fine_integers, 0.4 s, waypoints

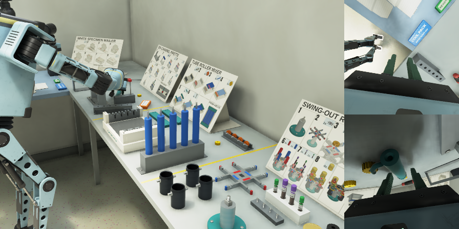R 635 -87 826, 47 54 -70, -66 74 12, 48. L 418 267 993, -1 1 -100, 100 1 -1, 30. Base. Camera -666 -1689 1508, 69 61 -38, 66 -75 0
63519,-8697,82554,-8006,22581,4930,4843,41837,26687,99323,-21960,-22272,48,3028,0,0,0

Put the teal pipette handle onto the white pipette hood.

63385,-8684,81484,-8009,22588,4927,4843,41835,26693,99316,-21959,-22276,61,3028,12,-22,-1
